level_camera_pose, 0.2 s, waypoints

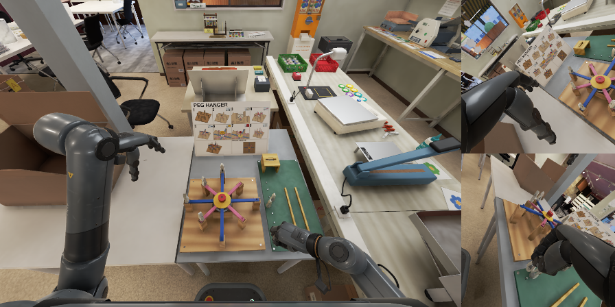R 169 665 169, -13 98 11, -77 -18 62, 0, tips 16 41 122, 24 47 122, 6 60 124, -13 40 63. L -254 414 331, -1 100 -1, -33 -1 -94, 96, tips 17 13 122, 29 -106 123, 6 -107 125, -18 -107 121. Base. Head 0 49. Camera 756, 0 75 66, 100 0 0
R542666292487598511423482562000t500500500i500500500m500500500r500500500 L437604333499600499467499406096t500500500i500500500m500500500r500500500 B500500500 E500500

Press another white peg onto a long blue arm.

R537661293483598505408482534000t508538476i498481490m500477487r500500497
